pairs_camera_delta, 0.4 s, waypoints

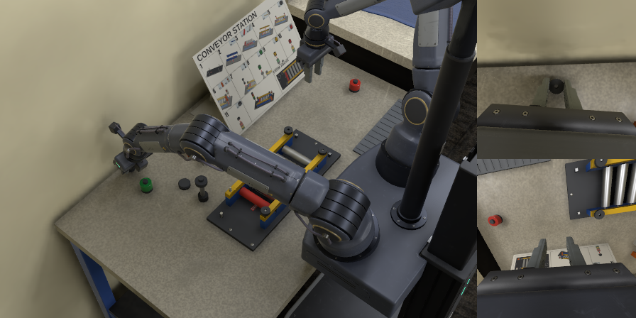R 218 -248 1789, 3 63 77, -69 58 -44, 34. L -325 22 1834, -27 34 90, 72 -55 42, 24. Base. Camera 1447, -3 -63 -77

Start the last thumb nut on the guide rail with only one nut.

R: position x=+0 y=+0 z=+0 rotation rx=+0.1 ry=-0.1 rz=+0.1 | L: position x=+5 y=-100 z=-128 rotation rx=+0.2 ry=+3.5 rz=+4.5 grip=-24 | base forward=+0 left=+0 turn_left=+0.0
